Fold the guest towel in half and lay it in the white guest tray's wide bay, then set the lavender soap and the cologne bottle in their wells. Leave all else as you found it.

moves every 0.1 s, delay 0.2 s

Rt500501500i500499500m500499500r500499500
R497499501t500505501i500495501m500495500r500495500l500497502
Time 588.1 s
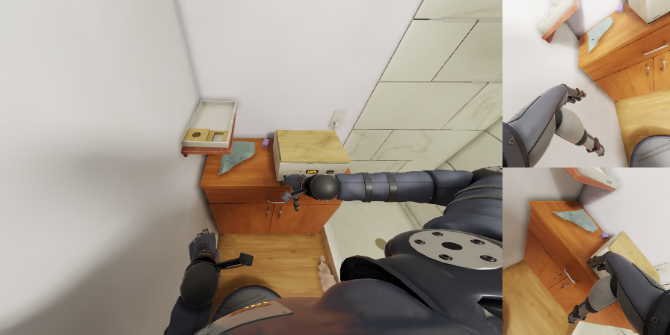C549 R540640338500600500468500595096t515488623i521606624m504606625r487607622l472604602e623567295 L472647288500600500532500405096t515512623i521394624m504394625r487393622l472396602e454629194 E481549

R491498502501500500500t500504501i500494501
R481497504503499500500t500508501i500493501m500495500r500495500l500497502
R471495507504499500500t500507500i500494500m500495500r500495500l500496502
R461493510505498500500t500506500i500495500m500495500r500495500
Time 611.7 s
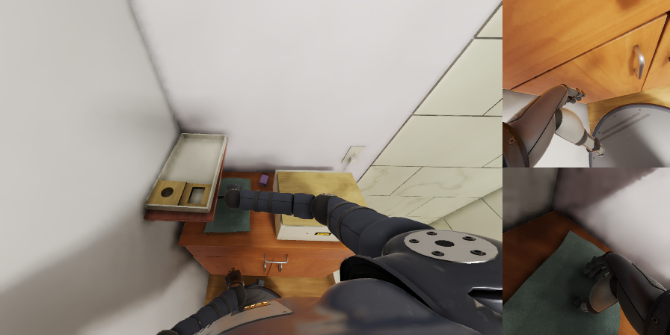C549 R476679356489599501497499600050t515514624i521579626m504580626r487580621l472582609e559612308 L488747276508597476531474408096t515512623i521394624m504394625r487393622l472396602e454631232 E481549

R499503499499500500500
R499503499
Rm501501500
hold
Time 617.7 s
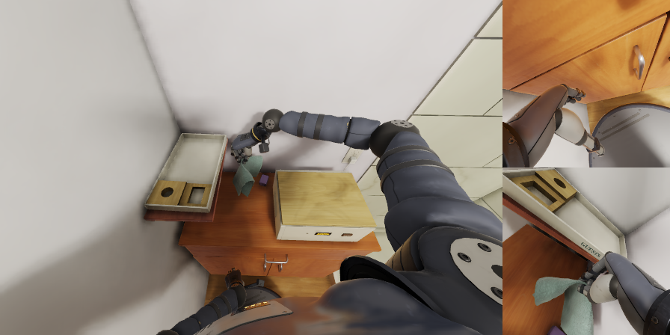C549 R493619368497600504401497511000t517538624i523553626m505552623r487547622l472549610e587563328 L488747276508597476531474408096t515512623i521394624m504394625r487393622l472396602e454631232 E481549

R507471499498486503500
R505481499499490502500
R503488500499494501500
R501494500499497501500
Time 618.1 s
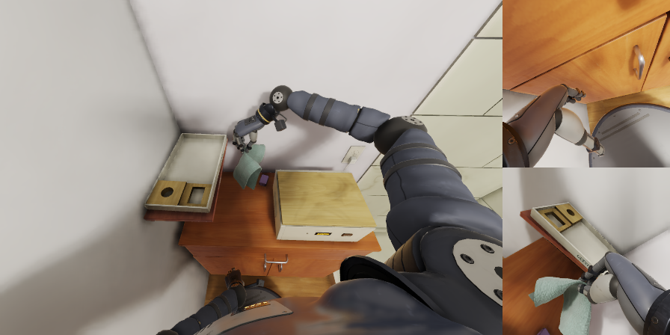C549 R497605367492600501401492489000t517538624i522553626m505552623r487547622l472549610e589560328 L488747276508597476531474408096t515512623i521394624m504394625r487393622l472396602e454631232 E481549

Re501495500
hold
hold
hold
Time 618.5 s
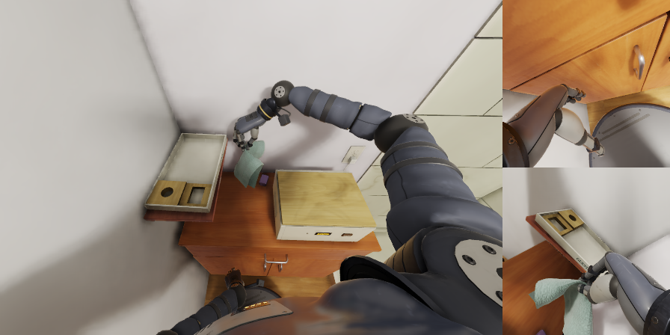C549 R497602367491600499402491485000t517538624i522553626m505552623r487547622l472549610e588559328 L488747276508597476531474408096t515512623i521394624m504394625r487393622l472396602e454631232 E481549

hold
hold
hold
hold
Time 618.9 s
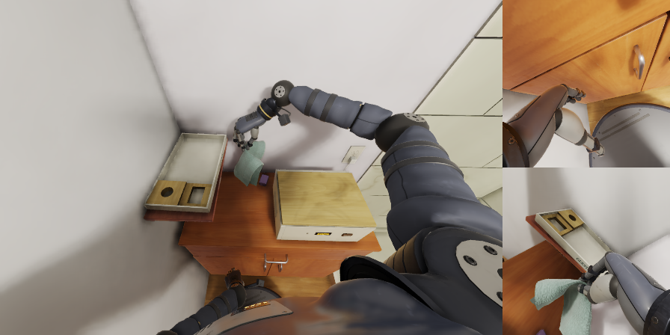C549 R497602367490600499402491485000t517538624i522553626m505552623r487547622l472549610e588558328 L488747276508597476531474408096t515512623i521394624m504394625r487393622l472396602e454631232 E481549

Ri496475488m499509501r501507500l499506500
Rm500508500
Rm500509500r501507500l500506500
Rm500510501r501507500l500507500
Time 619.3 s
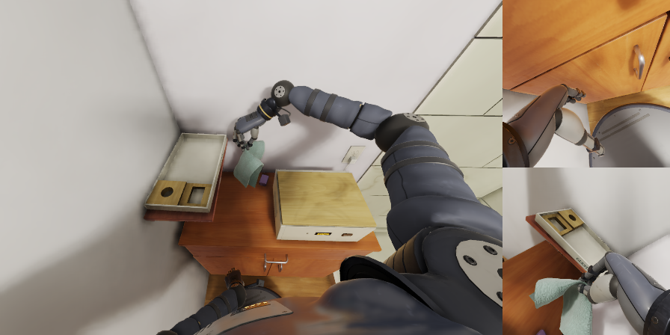C549 R497602367491600499402491485001t517539624i522553627m504556623r488550621l472552610e588558328 L488747276508597476531474408096t515512623i521394624m504394625r487393622l472396602e454631232 E481549

Rm499511502r500507499l500508500
Rm499510502r500507499l500509500
Rr499509500l501510500
Rr499510501l501511500
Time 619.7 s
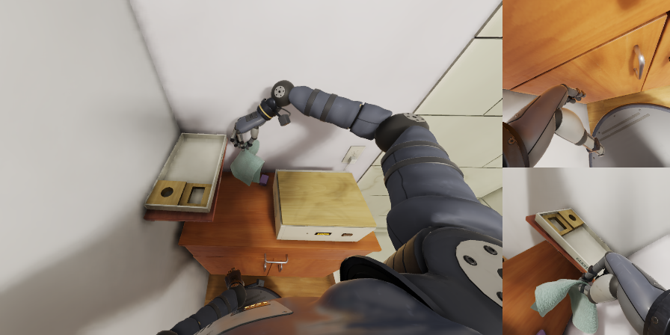C549 R497602367491600499402491485007t516539624i522553627m504568625r489559621l472561610e588558328 L488747276508597476531474408096t515512623i521394624m504394625r487393622l472396602e454631232 E481549

Rr499511501l500510500
hold
hold
hold
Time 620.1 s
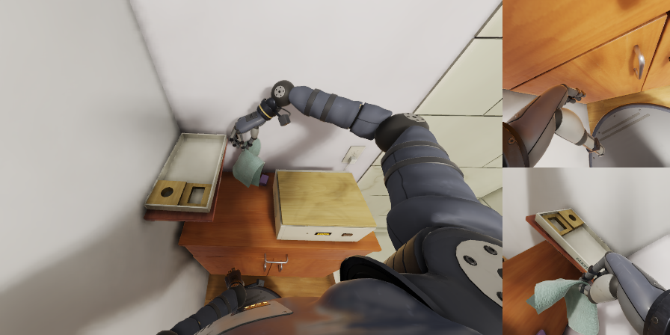C549 R497602367491600499402491485008t516540624i522553627m504572626r488571621l472573610e588558328 L488747276508597476531474408096t515512623i521394624m504394625r487393622l472396602e454631232 E481549

R496500499500501500500
R491500499500502499500
R484500500500504499500
R477499500500505500500
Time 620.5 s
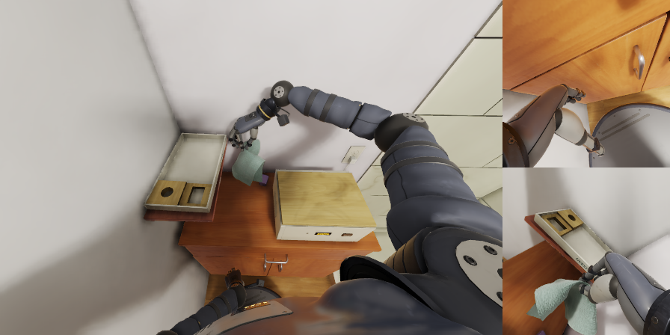C549 R496603367491600499401491486008t515540624i522553627m504572626r487573622l472575610e588558328 L488747276508597476531474408096t515512623i521394624m504394625r487393622l472396602e454631232 E481549

R472499500501505501500
R470499500501505500500
R471500500500505500500
R473500500500503501500
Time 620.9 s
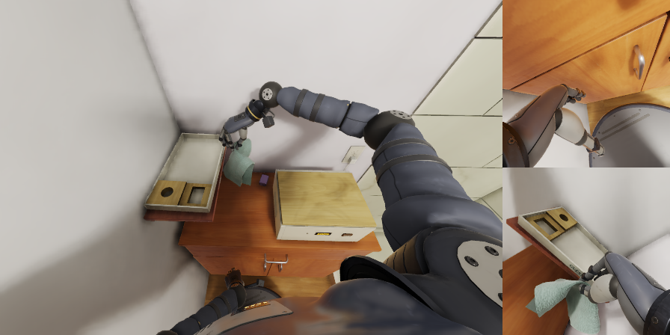C549 R486602367491600501401491493008t515540624i522553627m504572626r487573622l472575610e583558331 L488747276508597476531474408096t515512623i521394624m504394625r487393622l472396602e454631232 E481549

R475500500
R477500500500500501500
R477500500500501502500
R477500500e481498504
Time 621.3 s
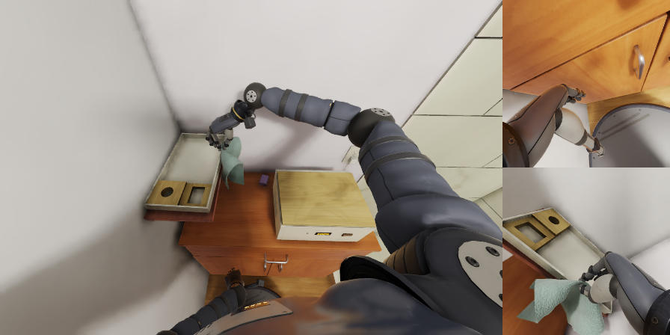C549 R474602368490600501401490497008t515540624i522553627m504572626r487573622l472575610e574558333 L488747276508597476531474408096t515512623i521394624m504394625r487393622l472396602e454631232 E481549

R476500500501500502500e482497503
R474501500501500502500
R472502500500501503500
R471503501500502504500
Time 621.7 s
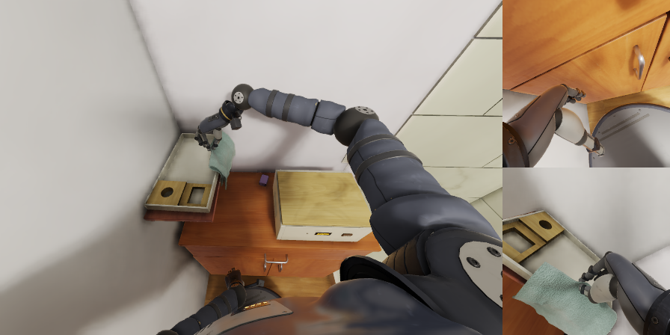C549 R464603368488599501401488497008t515540624i522553627m504572626r487573622l472575610e565558335 L488747276508597476531474408096t515512623i521394624m504394625r487393622l472396602e454631232 E481549

R470505501500502505500
R471506501500502506500
R472508500500502506500
R474510500500501506500
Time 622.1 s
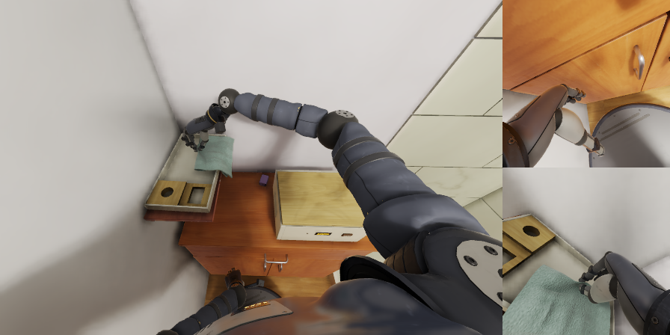C549 R451604368482598501402482500008t515540624i522554627m504572626r487573622l472575610e556561335 L488747276508597476531474408096t515512623i521394624m504394625r487393622l472396602e454631232 E481549

R475510500500501507500
R476510500500501507500e484511496
R478509500501501506500
R482508501501501505500
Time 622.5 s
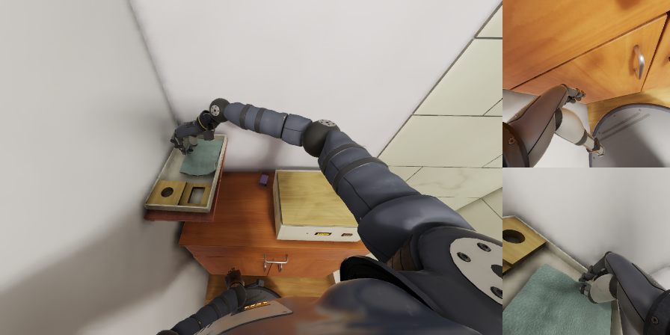C549 R439609368472596501404472502008t515540624i522554627m504572626r487573622l472575610e547567334 L488747276508597476531474408096t515512623i521394624m504394625r487393622l472396602e454631232 E481549

R487506500500501504500
R492503500
R496501500
hold
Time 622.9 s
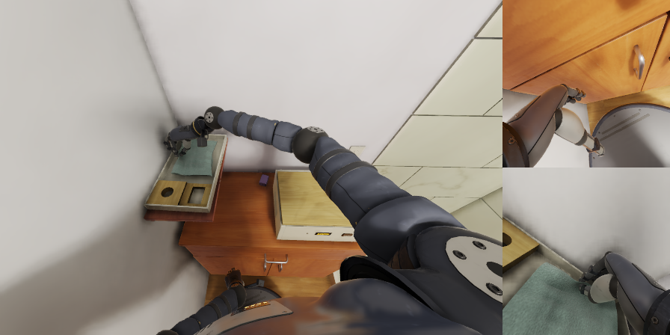C549 R432612369466594502406466503008t515540624i522554627m504572626r487573622l472575610e541570333 L488747276508597476531474408096t515512623i521394624m504394625r487393622l472396602e454631232 E481549

R499501500500500500500m500502500
Rm501503500
Rt502515494i498487494m500490500r500490500l500490500
Rt500484501i499514497m500493500r500494500l500494500
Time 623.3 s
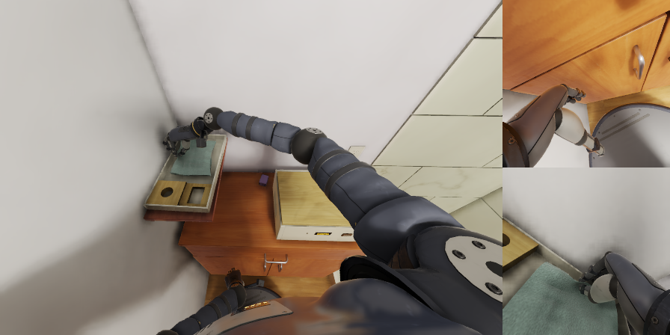C549 R432612369465594502406465503008t515540624i522554627m504572625r487573622l472575610e540571332 L488747276508597476531474408096t515512623i521394624m504394625r487393622l472396602e454631232 E481549

R499499499t500481501i499517496r500496500
R500499500t501478501i499522496m500501500
Rt500492500i500510500
R501500500t500501500i501499502
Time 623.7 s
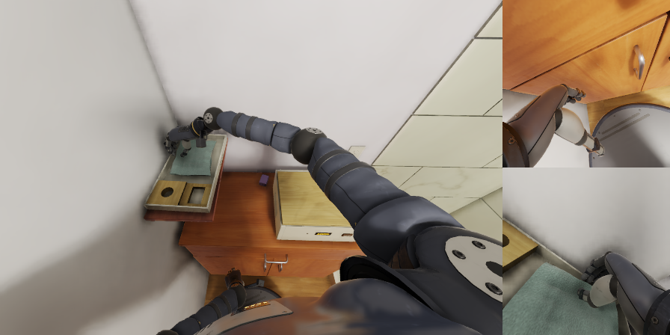C549 R431612369466594502406466503023t515527624i521566623m504565625r487567622l472569610e540571332 L488747276508597476531474408096t515512623i521394624m504394625r487393622l472396602e454631232 E481549

Rt500505500i501493502
Ri500494501
hold
hold
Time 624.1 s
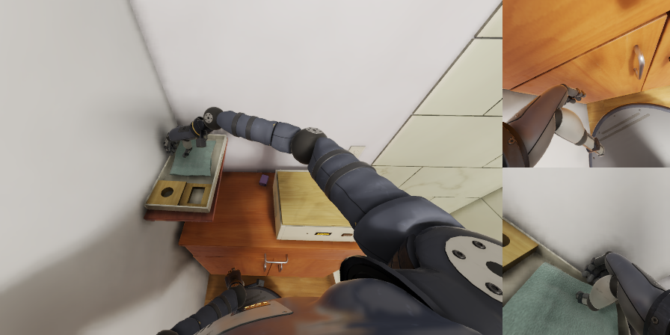C549 R432612369466594502406466503027t515525624i521569625m504567626r487567622l472569610e540571332 L488747276508597476531474408096t515512623i521394624m504394625r487393622l472396602e454631232 E481549

hold
R501499500
R502498500
R503496500
R504495500
R505493499
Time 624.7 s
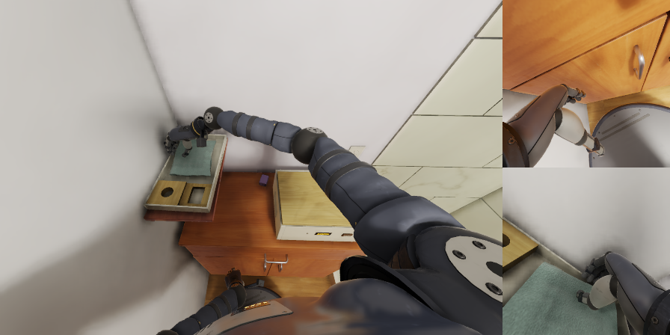C549 R432611369466594502406466503025t515527624i521567625m504567626r487567622l472569610e541571333 L488747276508597476531474408096t515512623i521394624m504394625r487393622l472396602e454631232 E481549

R506491499500500499500
R511486500500500497500
R515482499500500496500
R518480500500500495500
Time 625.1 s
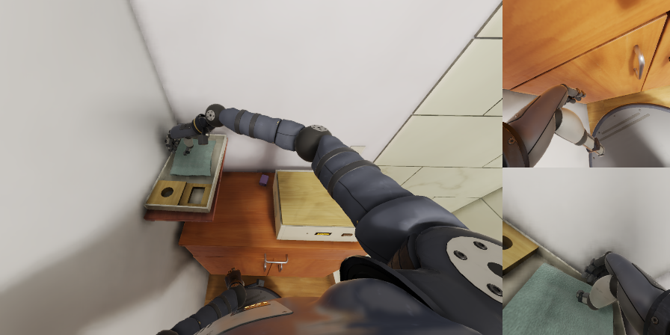C549 R434608369466594502406466503025t515527624i521567625m504567626r487567622l472569610e543569333 L488747276508597476531474408096t515512623i521394624m504394625r487393622l472396602e454631232 E481549

R518481500499500494500
R514485500499500495500e509483503
R508491499
R504496500500500499500
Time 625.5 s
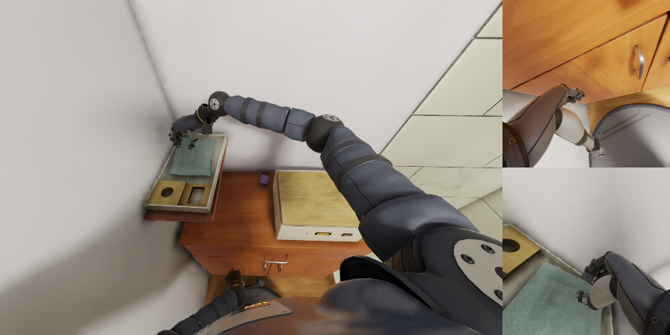C549 R441601369473596502404473503025t515527624i521567625m504567626r487567622l472569610e549562335 L488747276508597476531474408096t515512623i521394624m504394625r487393622l472396602e454631232 E481549

R501498500
hold
hold
R505500501500500499500t500491500i500509500m500509499r500509500l500510500
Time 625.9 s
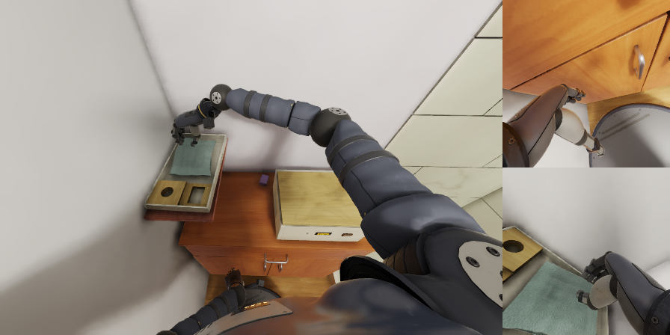C549 R444598368476597501403476503025t515527624i521567625m504567626r487567622l472569610e551559336 L488747276508597476531474408096t515512623i521394624m504394625r487393622l472396602e454631232 E481549

R512501502t500486500i500514500m500514499r500514500l500514500
R524502504499500499500m500513500r500512500
R534503507499501498500r500507500
R543504509499501497500e533497498
R547507509499502497500
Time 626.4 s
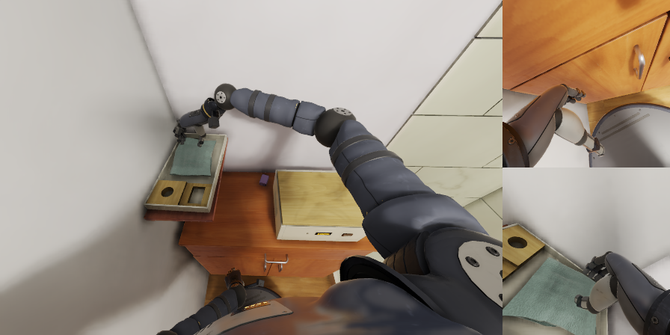C549 R450598369477597501403477503048t515515624i521579625m504579625r487579622l472581610e555560336 L488747276508597476531474408096t515512623i521394624m504394625r487393622l472396602e454631232 E481549

R548510509499502496500
R548514509499501495500
R546518509499502496500
R544523509499502496500
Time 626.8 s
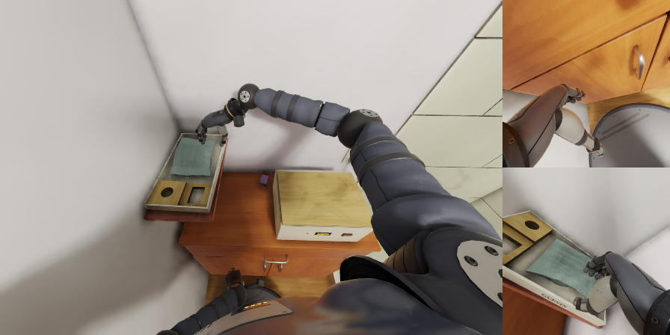C549 R469602373481598500402481506053t515513624i521581625m504581625r487581622l472583610e570560334 L488747276508597476531474408096t515512623i521394624m504394625r487393622l472396602e454631232 E481549

R541527509499502495500e522505492
R538531509498502495500e517505493
R535536508498503495500
R532540507499503495500
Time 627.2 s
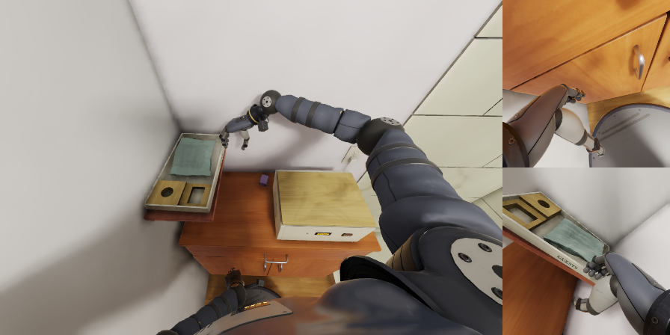C549 R488611377488599500401488509053t515513624i521581625m504581625r487581622l472583610e581563330 L488747276508597476531474408096t515512623i521394624m504394625r487393622l472396602e454631232 E481549

R528541507499503495500
R526543507499504495500
R522545507499504495500
R520546506499503496500e497513497
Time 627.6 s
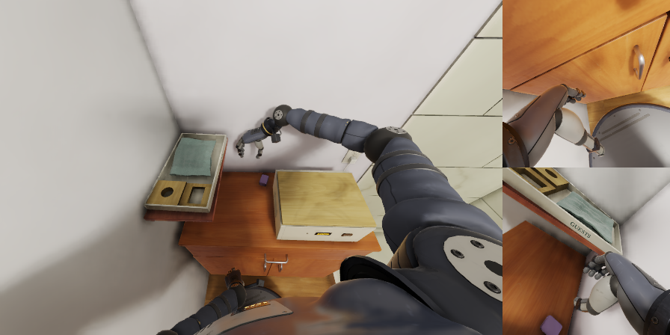C549 R503628380495600498401495514053t515513624i521581625m504581625r487581622l472583610e586568327 L488747276508597476531474408096t515512623i521394624m504394625r487393622l472396602e454631232 E481549

R518547505500503496500
R516547505500503496500
R512543504499503497500
R510536503
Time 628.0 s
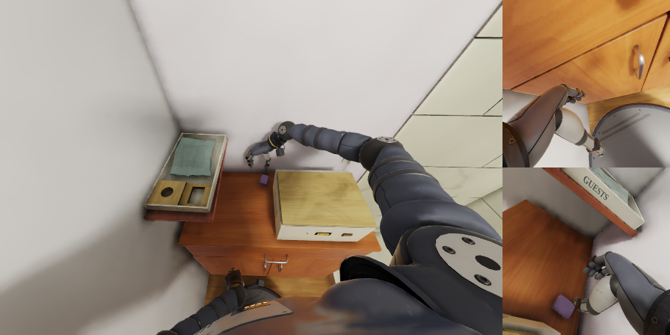C549 R512648383501600496402502519053t515513624i521581625m504581625r487581622l472583610e585575326 L488747276508597476531474408096t515512623i521394624m504394625r487393622l472396602e454631232 E481549

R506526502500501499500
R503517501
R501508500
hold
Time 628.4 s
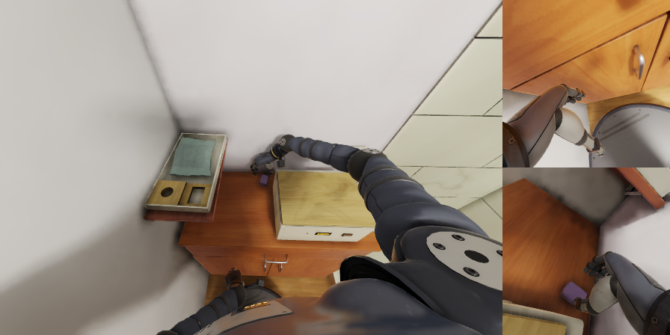C549 R517663384504600495402505522053t515513624i521581625m504581625r487581622l472583610e580583325 L488747276508597476531474408096t515512623i521394624m504394625r487393622l472396602e454631232 E481549

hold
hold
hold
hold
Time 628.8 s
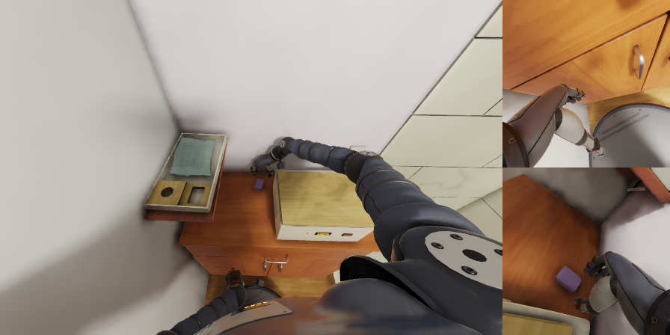C549 R517666384504600495402505522053t515513624i521581625m504581625r487581622l472583610e579584324 L488747276508597476531474408096t515512623i521394624m504394625r487393622l472396602e454631232 E481549

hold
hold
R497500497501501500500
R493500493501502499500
